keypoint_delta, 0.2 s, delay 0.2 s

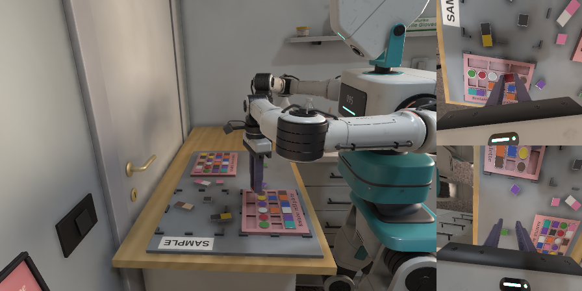R 153 394 1002, 0 100 0, -100 0 9, 37. L 100 429 786, 0 100 0, -20 0 98, 27. Base. Camera 509, -2 34 94, 100 5 0

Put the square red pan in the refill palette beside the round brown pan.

R493498578501500501501500501 L551514542514500495490500503 B500500500
